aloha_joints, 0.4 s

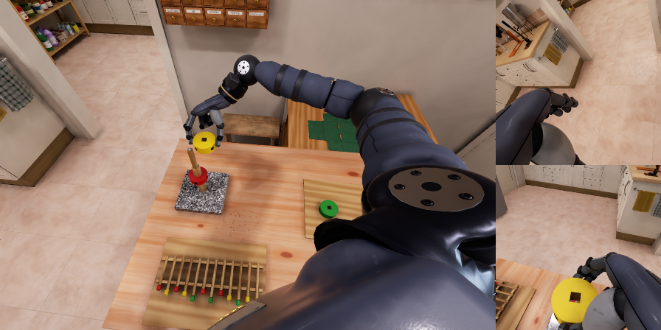R joints 59 54 -61 88 112 -64 -14, 528 -190 317, -37 37 -85, 70 71 1, 60, tips 16 10 124, 24 84 125, 6 85 125, -10 43 56, -22 42 51. L joints 55 68 -20 112 70 -97 28, 497 384 507, 0 0 -100, -100 0 0, 96, tips 15 12 123, 21 -106 124, 4 -106 125, -13 -107 122, -28 -104 102. Torso joints 807. Base. Head -35 53. Camera 111 -43 769, 49 -35 -80, -58 -81 0
[0.958, 1.184, -0.345, 1.961, 1.225, -1.699, 0.493, 1.00, 0.015, 0.012, 0.123, 0.021, -0.106, 0.124, 0.004, -0.106, 0.125, -0.013, -0.107, 0.122, -0.028, -0.104, 0.102, 1.032, 0.935, -1.066, 1.532, 1.947, -1.116, -0.244, 0.62, 0.016, 0.010, 0.124, 0.024, 0.084, 0.125, 0.006, 0.085, 0.125, -0.010, 0.043, 0.056, -0.022, 0.042, 0.051, 0.807, 0.000, 0.000, 0.000, -0.619, 0.929]

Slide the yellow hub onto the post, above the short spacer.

[0.957, 1.185, -0.345, 1.963, 1.226, -1.699, 0.495, 1.00, 0.015, 0.012, 0.123, 0.021, -0.106, 0.124, 0.004, -0.106, 0.125, -0.013, -0.107, 0.122, -0.028, -0.104, 0.102, 1.049, 0.829, -1.096, 1.466, 1.835, -1.002, -0.076, 0.47, 0.017, 0.028, 0.122, 0.023, 0.073, 0.125, 0.006, 0.078, 0.124, -0.010, 0.043, 0.056, -0.022, 0.042, 0.051, 0.807, 0.000, 0.000, 0.000, -0.617, 0.929]
